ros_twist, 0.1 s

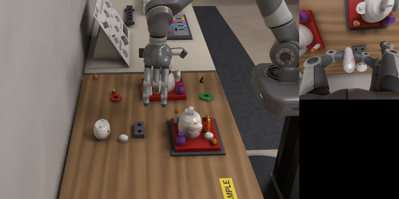R 572 129 152, 2 4 -100, 11 99 5, 18, tips 0 -23 157, 30 98 176, 0 18 159, -30 99 175. Base. Camera 647 1365 904, -3 -84 -54, -100 4 0

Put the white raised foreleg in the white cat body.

twist: {linear: {x: -0.225, y: 0.087, z: 0.047}, angular: {x: -0.02, y: -0.02, z: 1.69}}
gripper: {position: 0.003}
thumb: {thumb_x: 0.000, thumb_y: 0.000, thumb_z: 0.000}
index: {index_x: 0.000, index_y: 0.000, index_z: 0.000}
middle: {middle_x: 0.000, middle_y: 0.000, middle_z: 0.000}
ring: {ring_x: 0.000, ring_y: 0.000, ring_z: 0.000}
cmd_vel: {linear: {x: 0.000, y: 0.000}, angular: {z: 0.00}}
